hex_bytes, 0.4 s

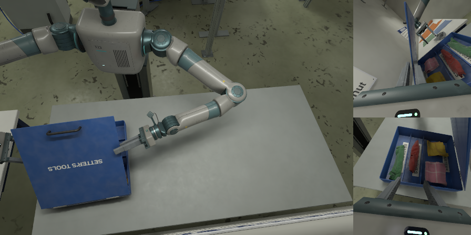R -639 1027 321, 60 79 11, 18 0 -98, 80. L -226 914 302, -90 13 -41, -23 65 72, 15. Base. Camera 2045, 3 89 45, 100 -4 0

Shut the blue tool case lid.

8008008008008008005FD7FD85B7F682181C868E18800800800
